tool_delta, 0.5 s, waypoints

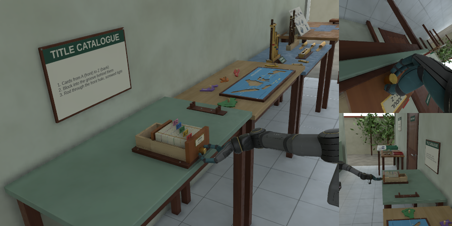R 87 642 1096, -82 0 57, -51 46 -73, 30, tips 13 18 104, 20 60 105, 6 61 105. Base. Camera 677, -3 39 92, 100 7 0

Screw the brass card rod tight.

R498497500501499467485t500508500i500495500m500490500 B500500500
